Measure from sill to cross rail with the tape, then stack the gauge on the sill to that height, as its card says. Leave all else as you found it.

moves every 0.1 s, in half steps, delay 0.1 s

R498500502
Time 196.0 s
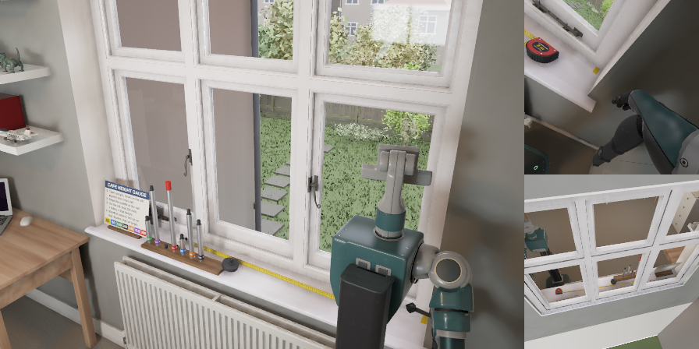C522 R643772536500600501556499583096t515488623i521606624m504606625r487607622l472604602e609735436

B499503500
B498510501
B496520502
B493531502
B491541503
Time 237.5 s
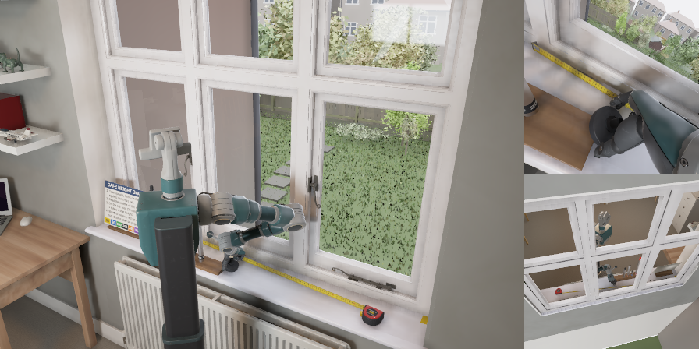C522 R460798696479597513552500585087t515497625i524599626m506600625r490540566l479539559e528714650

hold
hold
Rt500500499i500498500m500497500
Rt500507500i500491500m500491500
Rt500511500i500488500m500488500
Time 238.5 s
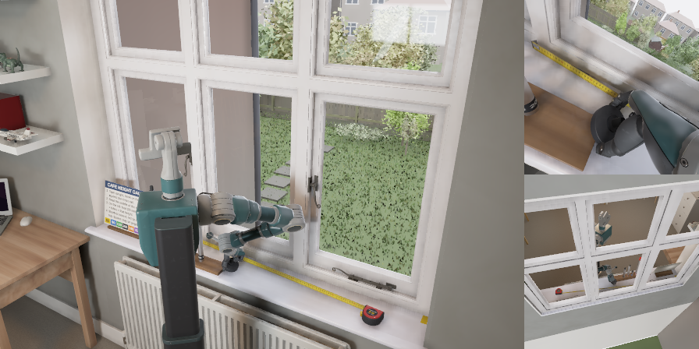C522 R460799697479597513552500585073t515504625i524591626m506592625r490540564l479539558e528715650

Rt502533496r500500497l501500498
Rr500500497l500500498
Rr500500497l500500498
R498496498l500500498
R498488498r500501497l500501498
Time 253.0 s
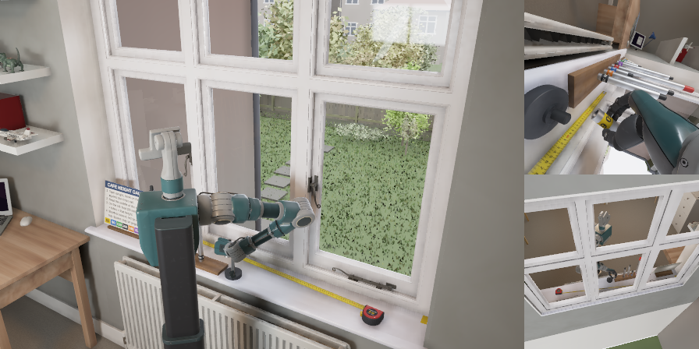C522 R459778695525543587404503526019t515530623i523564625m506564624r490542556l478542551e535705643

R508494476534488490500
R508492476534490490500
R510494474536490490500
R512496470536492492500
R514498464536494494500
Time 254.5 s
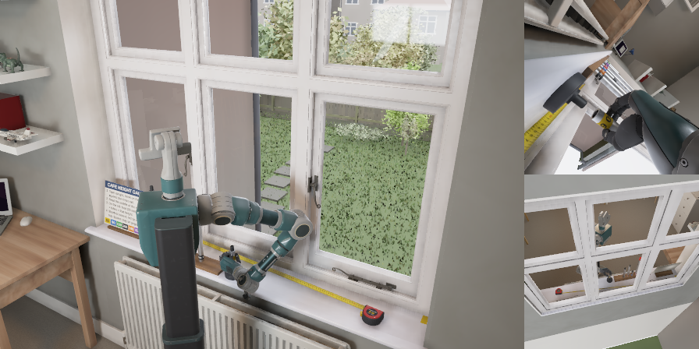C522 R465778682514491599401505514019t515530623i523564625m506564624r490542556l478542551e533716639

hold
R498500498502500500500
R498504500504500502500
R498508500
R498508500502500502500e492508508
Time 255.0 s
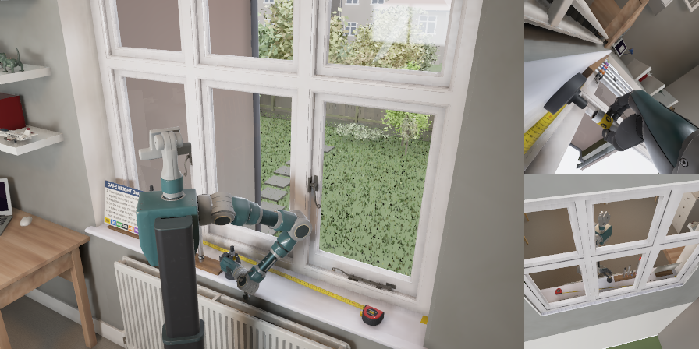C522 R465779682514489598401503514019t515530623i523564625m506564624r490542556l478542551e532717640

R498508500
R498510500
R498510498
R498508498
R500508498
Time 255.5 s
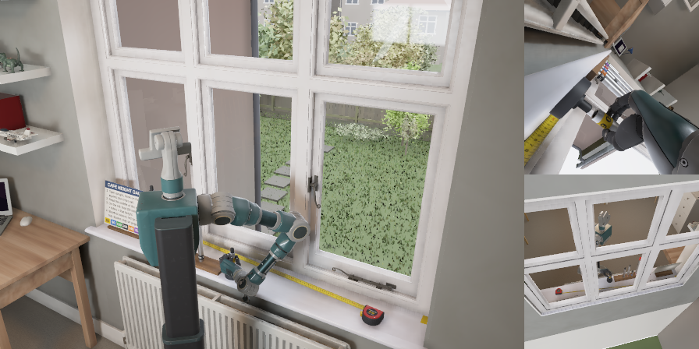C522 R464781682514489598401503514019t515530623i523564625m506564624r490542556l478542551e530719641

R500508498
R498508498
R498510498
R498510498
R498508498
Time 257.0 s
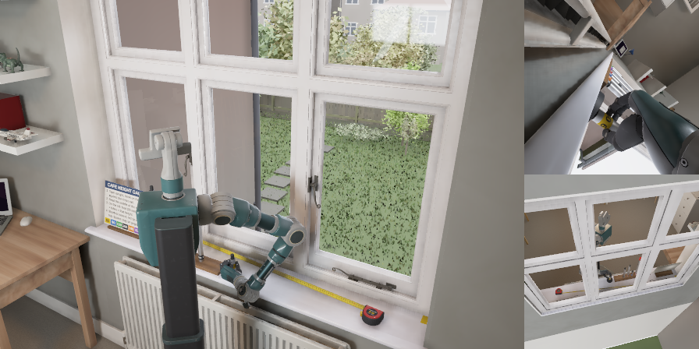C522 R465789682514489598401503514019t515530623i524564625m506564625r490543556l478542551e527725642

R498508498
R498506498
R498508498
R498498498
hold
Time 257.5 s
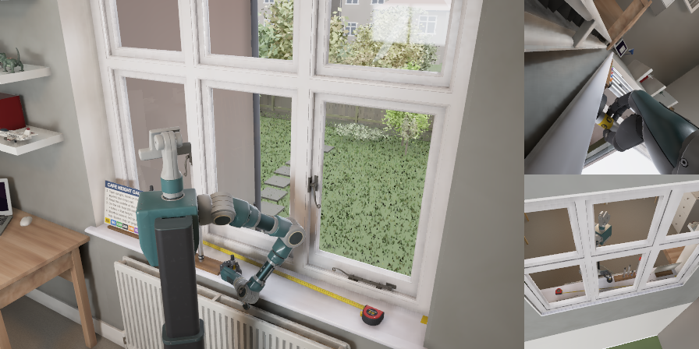C522 R465791682514488598401502515019t514530623i524564625m506564625r490543556l478542551e526726642

hold
hold
hold
hold
Rt502518494i499492498m499491497
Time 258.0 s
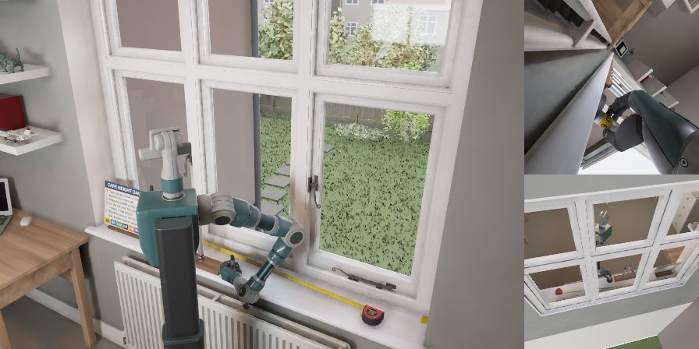C522 R465791682514489598401503514019t514530623i524564625m506564625r490543556l478542551e526726641

Rt500503500i500499500m500498500
Rt500499500i500501500m500501500
Rt500499500i500501500m500501500
Rt500499499i500502499m500502499
Rt500498500i500503500m500502500
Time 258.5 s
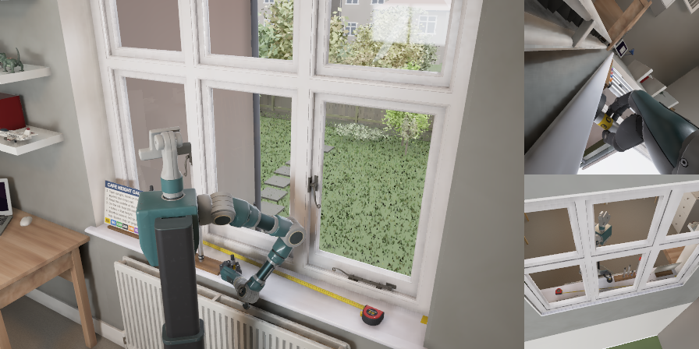C522 R464790682514489598401503514023t514528624i524566625m506566625r490543556l478542551e526726641

Rt500492500i500507500m500508500r500499502l500499502
Rt500489501i500510501m500510501r500497504l500499503
Rr500498506l501498506
Rr500499504l500499504
Rt501499500m500502500
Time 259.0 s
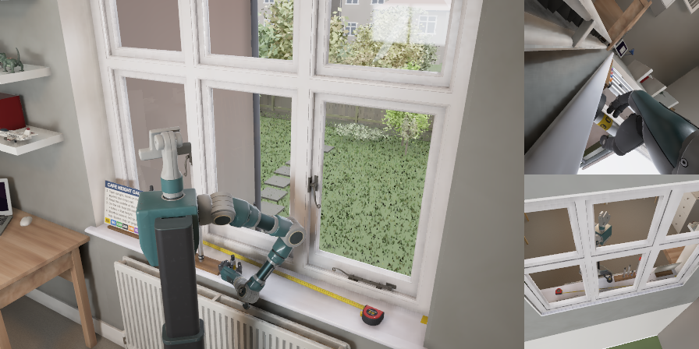C522 R464790682514489598401503514044t514517624i524576626m506576626r490540561l478540555e526726641

Rt501500500r500500502l500500502
hold
Rr500500502
Ri500501500r500500502l501500501
Rr500500502l501500501
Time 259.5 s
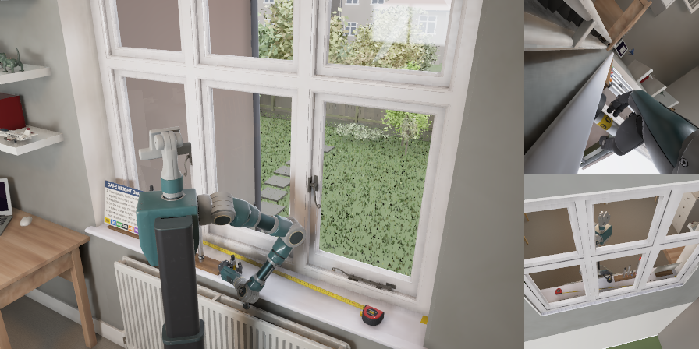C522 R465790682514489598401503514045t515517624i524577626m506577626r490540564l478540558e526726641

R498494490
R496480472r500500501l500499501
R494470456
R492466448
R492462452
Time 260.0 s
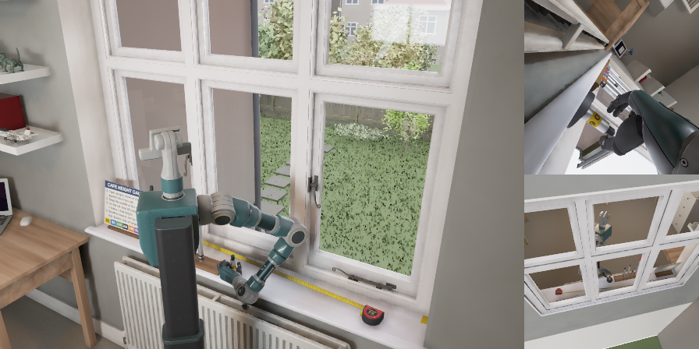C522 R464786675514489598401503515046t515517624i524577626m506577626r490540566l478539559e528724640

R494454468
R498456484
R498474496
hold
hold
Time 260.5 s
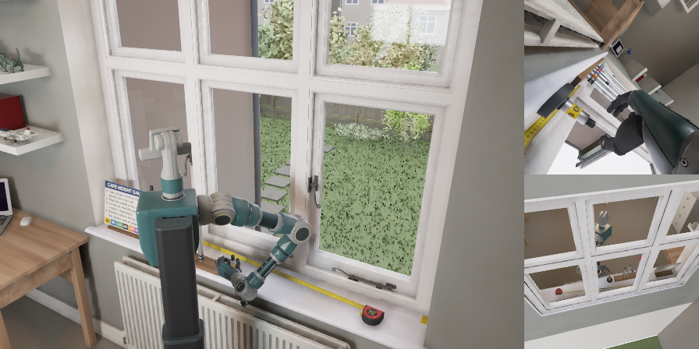C522 R463777670514489598401503514046t515517624i524577626m506577626r490540566l478539559e532720637

R498500498
hold
hold
hold
R498502500
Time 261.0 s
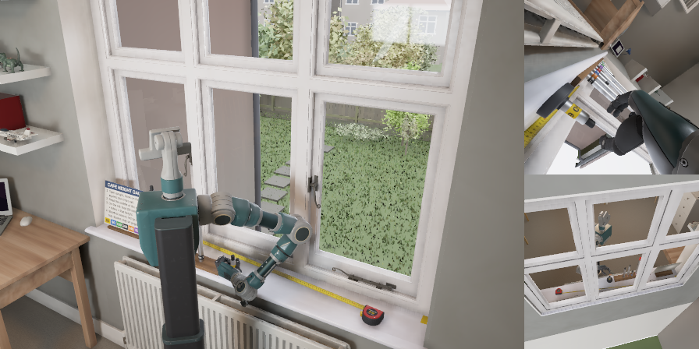C522 R463777670514489598401503514046t515517624i524577626m506577626r490540566l478539559e532720637

hold
hold
hold
B500501499
B500505497
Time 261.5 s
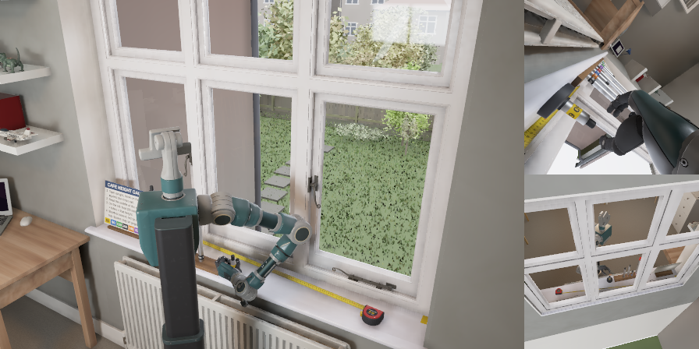C522 R463777670514489598401503514046t515517624i524577626m506577626r490540566l478539559e532720637

B501512493
B502519488
B503526483
B504533479
B505539476
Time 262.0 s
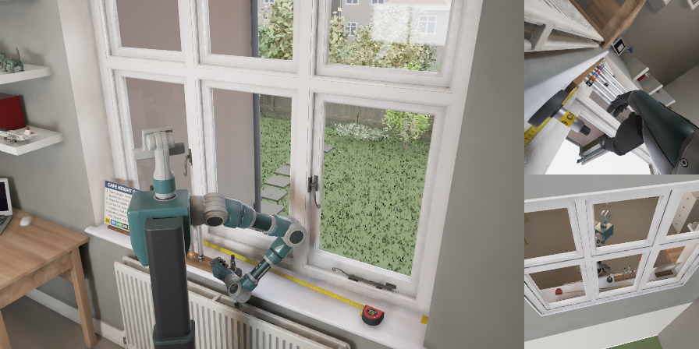C522 R457777667518489598402503519046t515517624i524577626m506577626r490540566l478539559e526720633

B506545472
B506550469
B507554465
B508558463
B508562460
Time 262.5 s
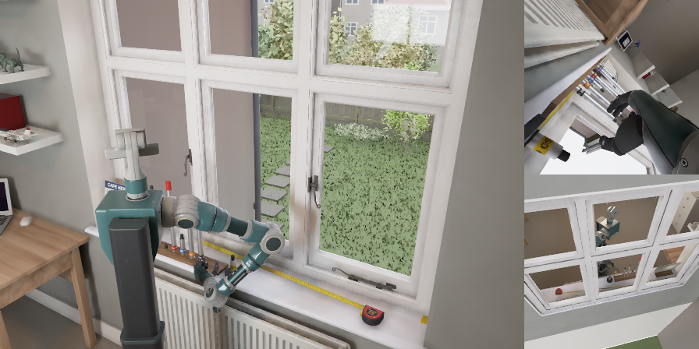C522 R439777663529489595405503530046t515517624i524577626m506577626r490540566l478539559e505720621

B508566459
B509568457
B510570456
B510571455
R500500500 B510571455
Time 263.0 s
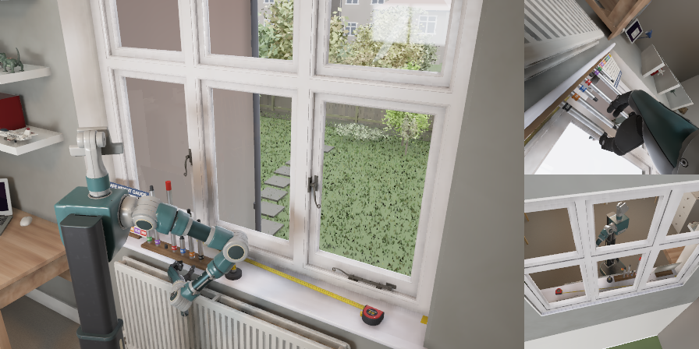C522 R413777659544489589411503545046t515517624i524577626m506577626r490540566l478539559e472720607

B510571455
B510570455
B510568456
B509566458
B508563460
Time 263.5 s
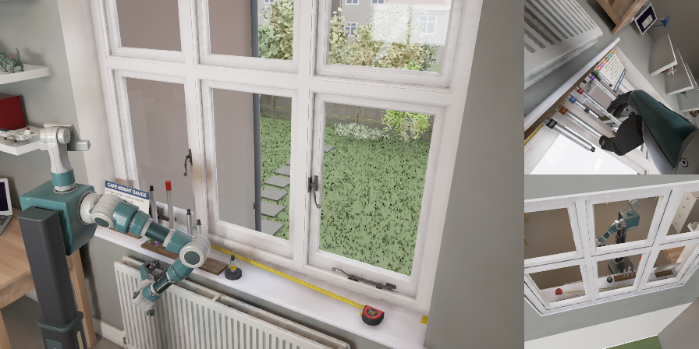C522 R387777660559489580420503559046t515517624i524577626m506577626r490540566l478539559e436720599

B508560462
B507555465
B506551468
B506545471
B505540474
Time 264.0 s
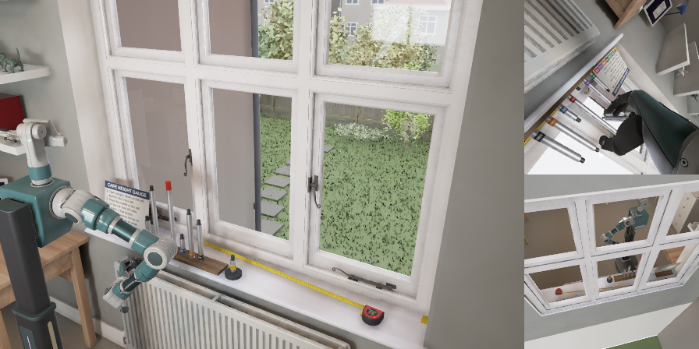C522 R366777664569489571428503570046t515517624i524577626m506577626r490540566l478539559e405720597

B504534479
B503528483
B502521487
B501514491
B501506495
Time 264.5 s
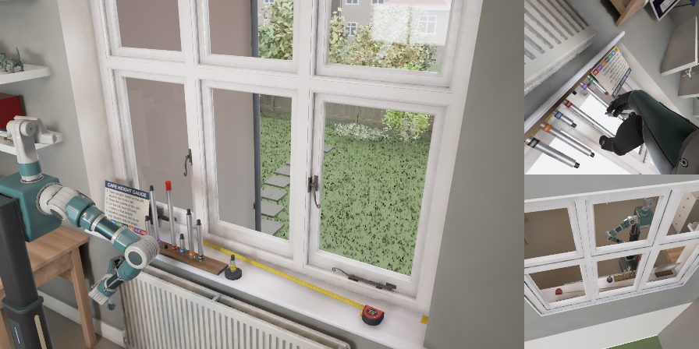C522 R356777668574489566433503575046t515517624i524577626m506577626r490540566l478539559e388720598

hold
hold
hold
hold
hold
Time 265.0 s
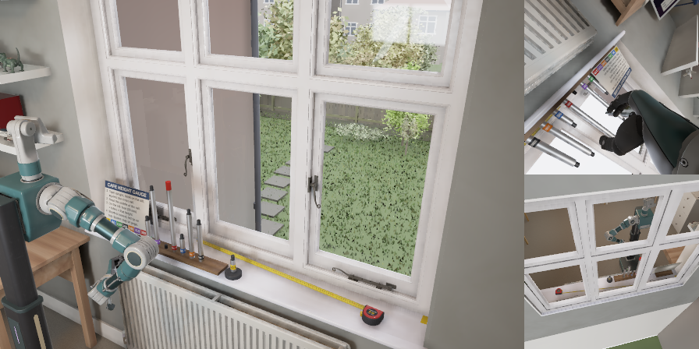C522 R356777668574489566434503575046t515517624i524577626m506577626r490540566l478539559e387720598

hold
hold
R498500502
R500500508502504502500
R502502520504510506500t500501500i500499500m500499500
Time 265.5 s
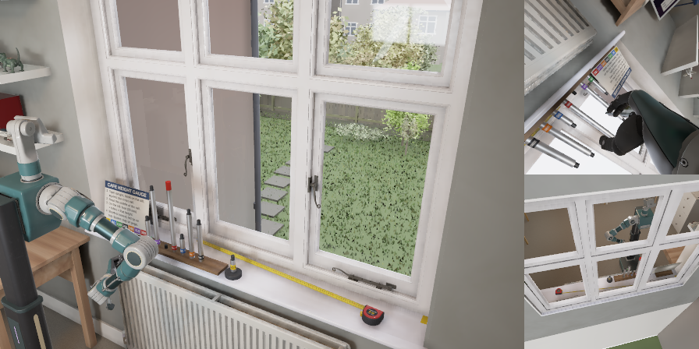C522 R356777668574489566434502575046t515517624i524577626m506577626r490540566l478539559e387720598

R508506536506518510500
R512508550508524514500
R514508558510528516500t500505499i499497499m500497499r500500499
R514508562510530518500t500502500i500498500m500498500r500500501
R514508562510532518500t500504500i500497500m500498500r500500499
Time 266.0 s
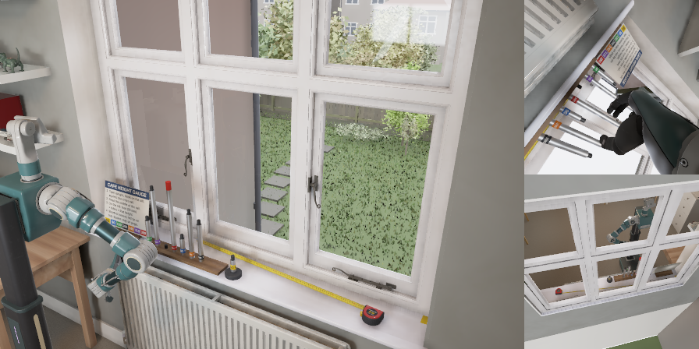C522 R360779679587494548451489587041t515519624i524575625m506575625r490540566l478539559e384728604

R516508562512532518500t500500501i500499500r500500501e478542548
R516508562512530518500t500504500i500498500m500497500r500500499e478538552
R516508562510530518500t500499500i500499500m501500500r500500501
R516508558510530518500t499500500m500499500
R514506554512530520500t500499500
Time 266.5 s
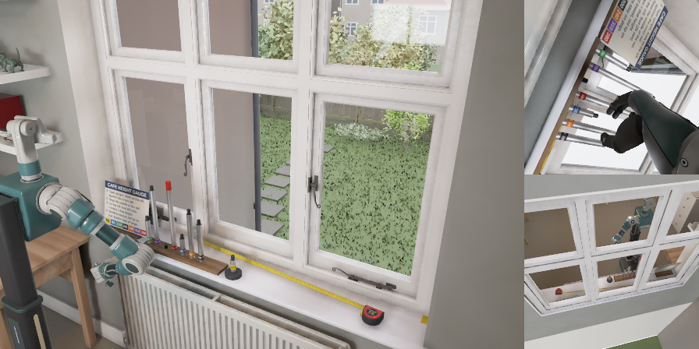C522 R366782696598506521481474595036t515521624i524573625m506573625r490540566l478539559e378740617

R514502546512526522500
R514500536512524522500
R514496524514522524500e480518504
R512494514516520528500e484514494
R512494508516518528500
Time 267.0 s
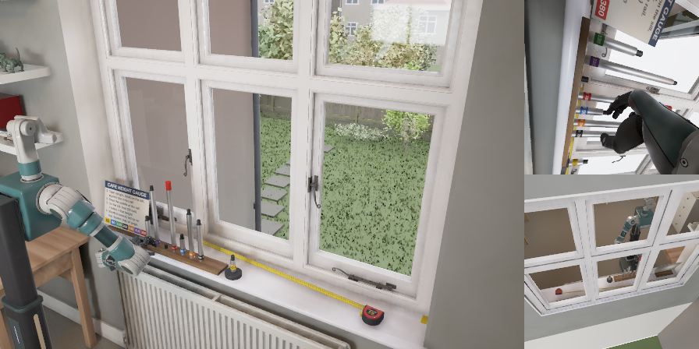C522 R371783705596529498514460591037t515521624i524573625m506573625r490540567l478539559e370747625

R512492508516516528500
R512492508518516528500
R514492506518518528500
R514494506516518528500
R512494506516518526500
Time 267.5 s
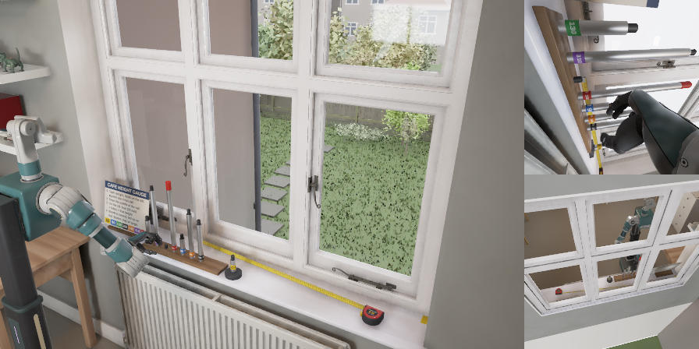C522 R375783707583555490540453579037t515521624i524573625m506573625r490540567l478539559e369748625

R512494506516518526500
R514494506518518526500
R514494506518516526500e506496498
R514494504520516524500
R514492504520516524500
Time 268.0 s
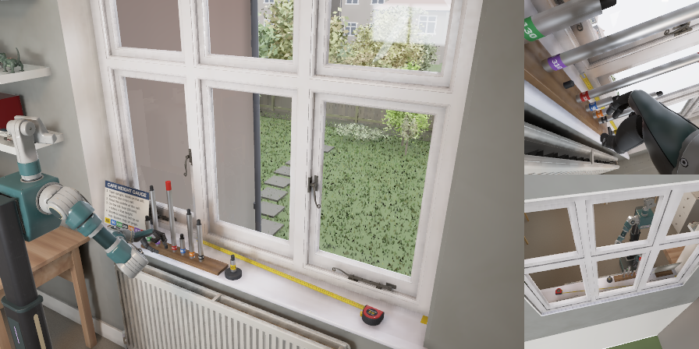C522 R378782708567573489561454564037t515521624i524573625m506573625r490540567l478539559e369749624

R512494502522516522500
R512496502522516520500
R512498500520514518500
R506498500514510512500
hold
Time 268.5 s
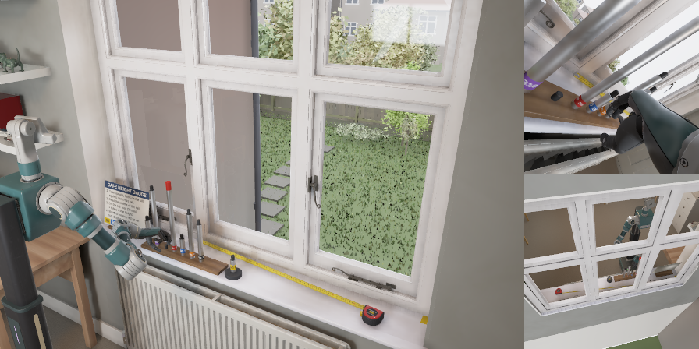C522 R382782709550587497578456545037t515521624i524573625m506573625r490540567l478539559e368749622

R496498500
hold
hold
hold
R504498500510506506500
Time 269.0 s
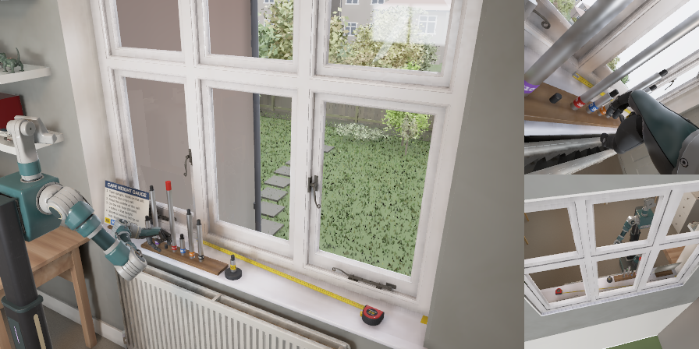C522 R381782709550587497578456544037t515521624i524573625m506573625r490540567l478539559e368749622

R510498500522512514500
R512498498526514516500e502498482
R510498496528514516500e502496480
R510500498530514514500
R510500498530514512500
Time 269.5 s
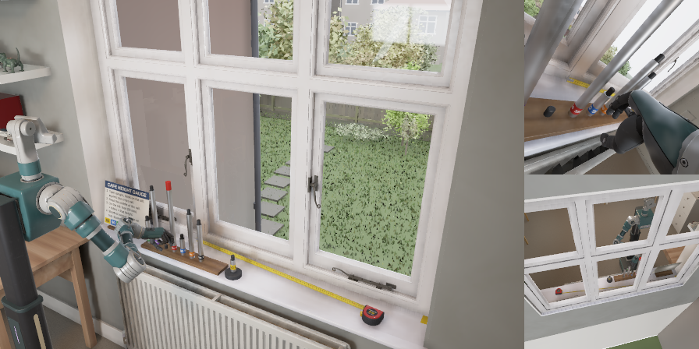C522 R384782709539591511588460526037t515521624i524573625m506573625r490540567l478539559e368749618

R508500496530514512500
R508498496530514510500
R508500496532514508500
R508502496532516506500
R506502494532516506500
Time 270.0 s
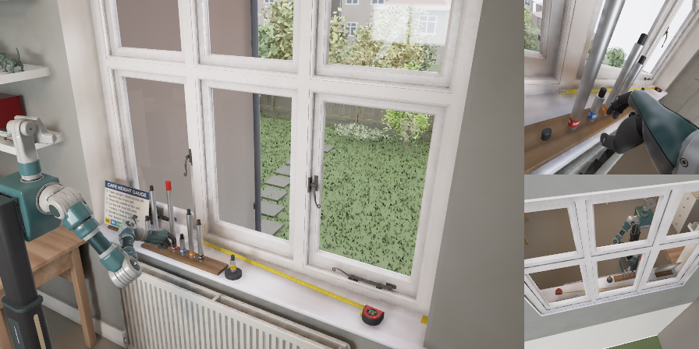C522 R387782710533588533593464503037t515521624i524573625m506573625r490540567l478539559e365750612

R506502496534516506500e488504480
R506502496534516504500
R508502494534516504500
R506504494534516506500
R506504496532516506500
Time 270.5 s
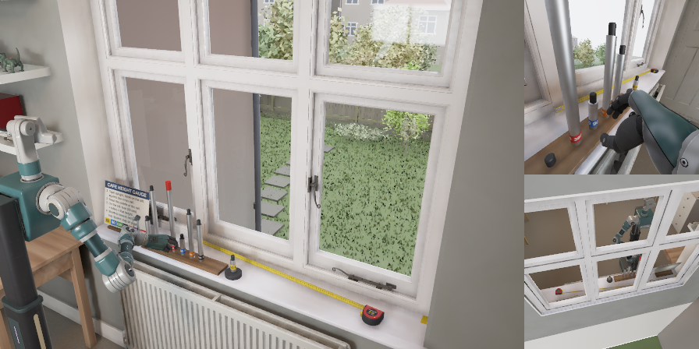C522 R389782709535576555594472478037t515521624i524573625m506573625r490540567l478539559e360752607

R504502496532516504500
R504502496534516504500
R506504496534516504500e482508490
R506504496534514504500
R506504498532514506500
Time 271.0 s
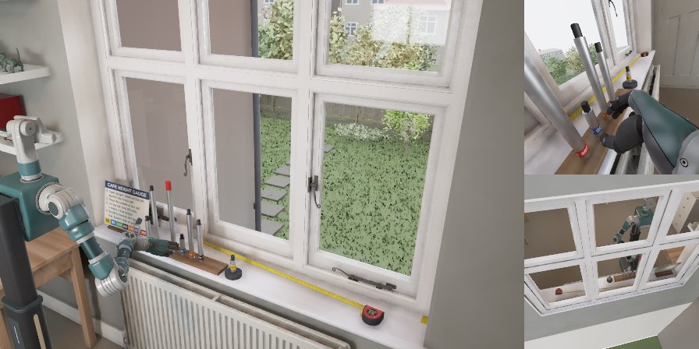C522 R392783709541558570590487458037t515521624i524573625m506573625r490540567l478539559e354755604

R504504498530514506500
R502500498522512502500
R498500498514506502500e478510498
R498500498e478510498
Re482508498
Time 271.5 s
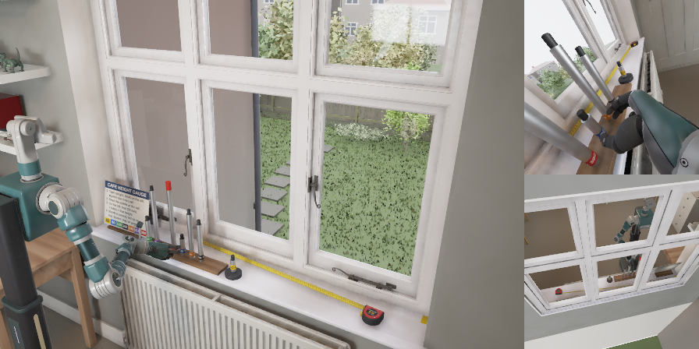C522 R393783709546544577586500448037t515521624i524573625m506573625r490540567l478539559e348758604

hold
R498500500
hold
hold
hold
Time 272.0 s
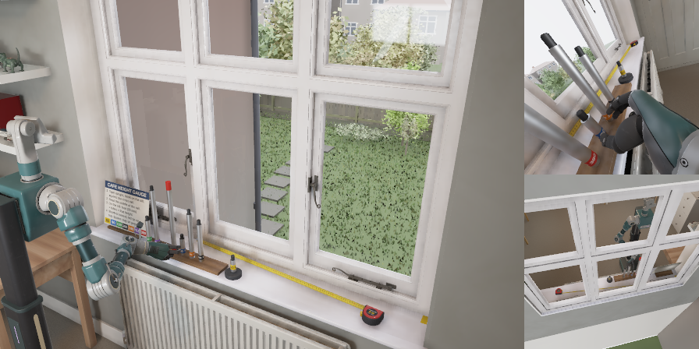C522 R393783709546544577586500449037t515521624i524573625m506573625r490540567l478539559e346759603

R500502506
R506506514
R514514526
R520520536502502498500
R522522540
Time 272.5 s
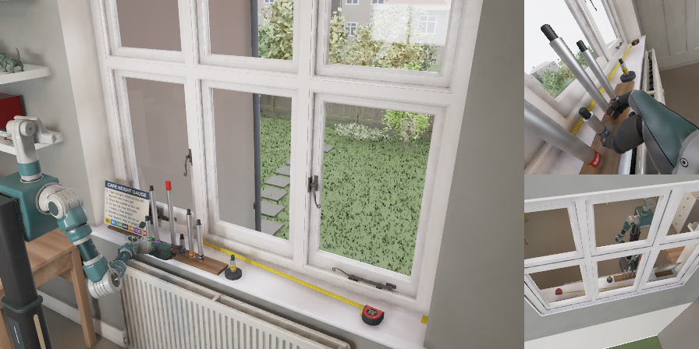C522 R396786713546544577586500448037t515521624i524573625m506573625r490540567l478539559e346760607

R520522538
R514516528
R508508518e510498518
R502504508
hold
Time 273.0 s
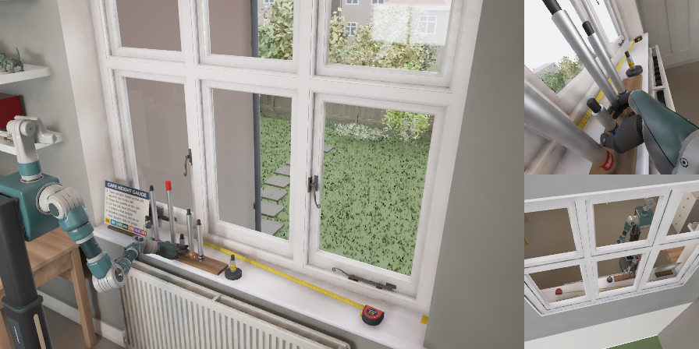C522 R401790721547543577585500448037t515521624i524573625m506573625r490540567l478539559e346762616

hold
Rt500503500i500497500m500497500
Rt500508500i500492500m500492500
Rt500504500i500496500m500497500
Rt500509498i499496499m500496499r500500498l501500499
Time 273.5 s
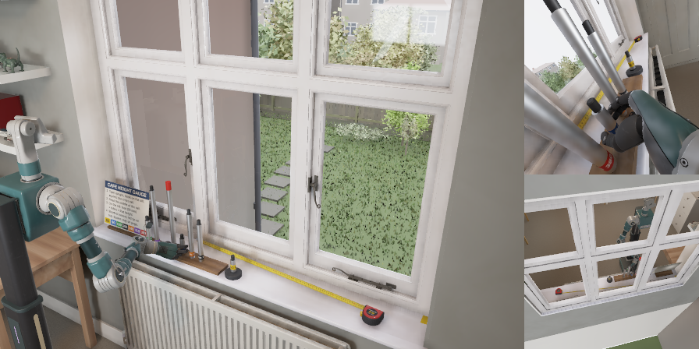C522 R401790721547543577585500448027t515526624i524568625m506568625r490540567l478539559e347761617

Rt500501500i500498500m500498500r500500499l501500500
Rt500503500i500496500m500495500
Ri500499500m500499500
Rt501514496i499494498m500493497r500501498l500501499
Rt503526490i498489496m500488494r500500497l500500497
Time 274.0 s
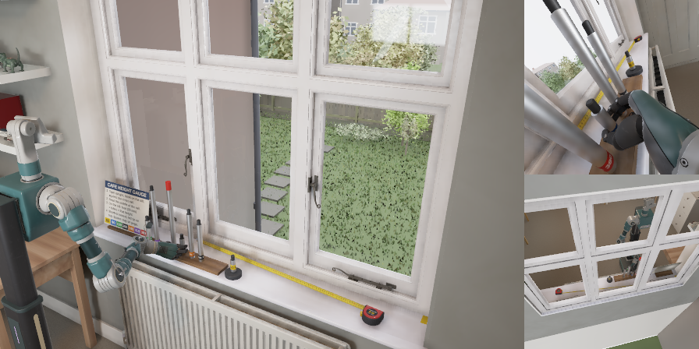C522 R401790721547543577585500448022t515529624i524565625m506566626r490540566l479539559e347761617

Rt503529488i498487495m499486494
Rt503529488i498485495m499484494r500500497l501500497
Rt503528489r500500497
Rl501501498
Rr500500497l500500498
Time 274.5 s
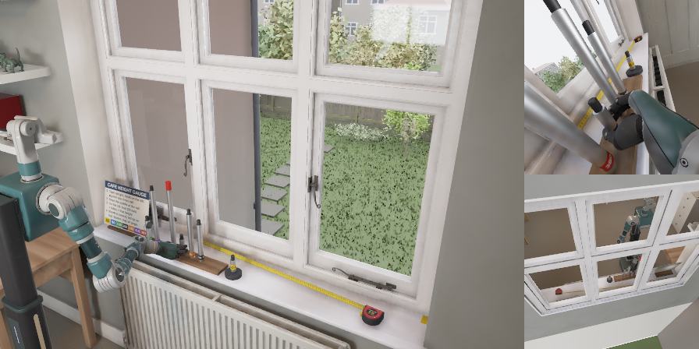C522 R401790721547543577585500448018t515532624i523564625m506565625r490540561l479539555e347761617

R498498500
Rr500501497l500500498
hold
hold
R498496500t503528488r500501499l500501499
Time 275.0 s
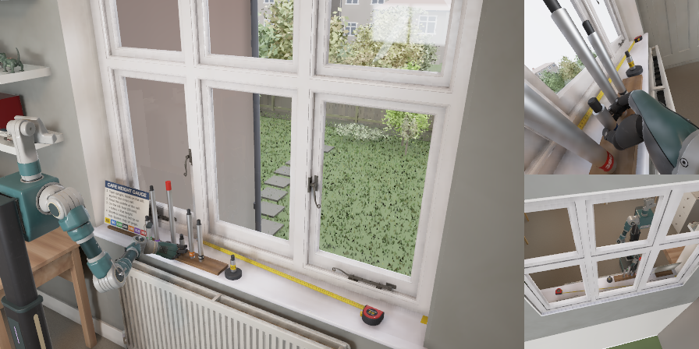C522 R401790721547543577585500448018t515531624i523564625m506565625r490541557l479540552e347761617

hold
hold
R498498500r499501499l500501499
hold
R498494500
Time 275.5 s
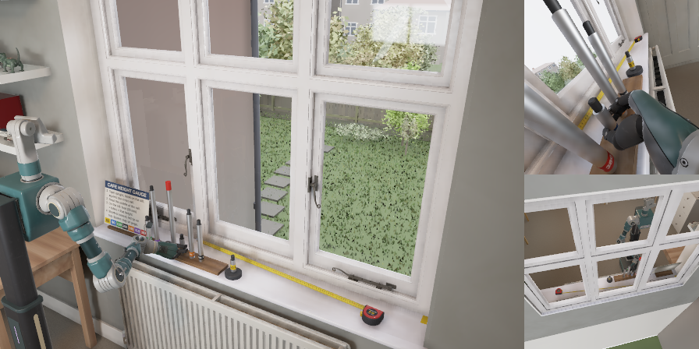C522 R401790721547543577585500448018t515532623i523564625m506565625r490542556l478541551e347761617

R498488500
R498476500
R498462500
R490460488
R478468466
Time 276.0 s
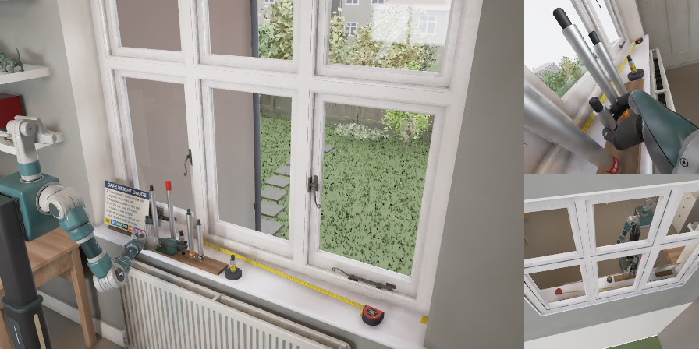C522 R401784721547543577585500448018t515532623i523564625m506565625r490542556l478542551e347761616

R478478446e504490446
R488482436e510482438
R516482438e520476438
R552476444498500500500e536466444
R576470448e532468452
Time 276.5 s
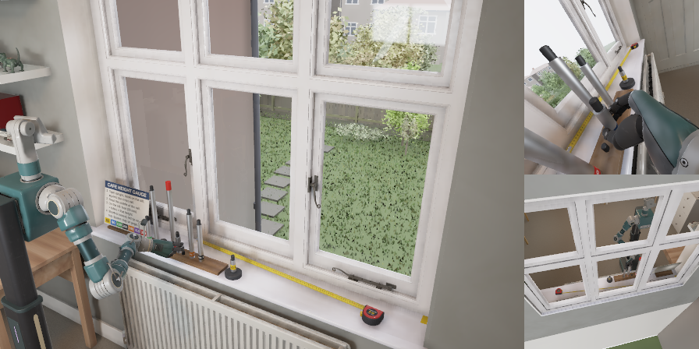C522 R401778706547543577585500448018t515532623i523564625m506565625r490542556l478542551e349758602

R584466447498500500500t502528488r500501500e522470454
R584466449498500500500e530466458
R586464451498500498500
R590466455e526470474
R592468461498500500500e524472482
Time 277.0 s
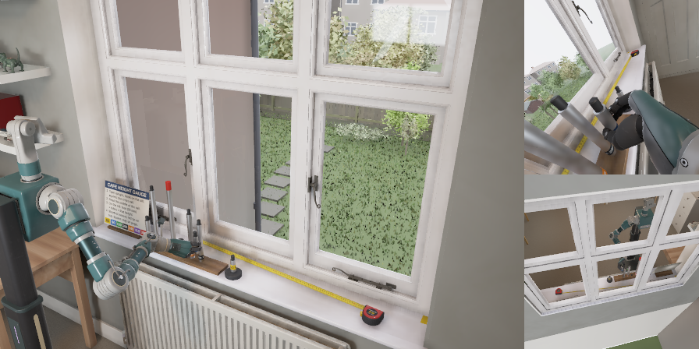C522 R424769693547544576586498448018t515532623i523564625m506565625r490543556l478542551e358748590

R592470467e536466488
R594470471e546460494
R590474477e544462500
R584482481e536470508
R574494484e530478514
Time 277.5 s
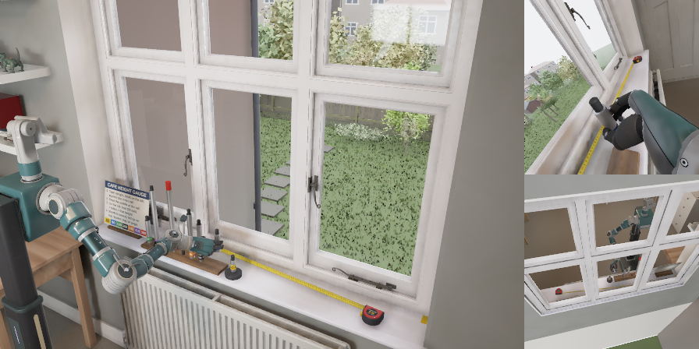C522 R450762685546545576586498449018t515532623i523564625m506565625r490543556l478542551e367739588

R562504488e522486516
R546508492e516494518
R530504494
R514502496
R504500498
